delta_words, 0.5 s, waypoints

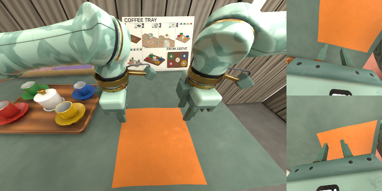R 135 260 182, 0 100 0, 3 0 -100, 40. L -64 259 175, 1 100 2, 3 2 -100, 40. Base. Head -6 46. Camera 344, 0 72 70, 100 0 0

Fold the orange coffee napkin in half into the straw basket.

R right 8 down 42 near 52 tipaway 0 L right 8 down 44 near 51 tipaway 0 B500500500 E500500
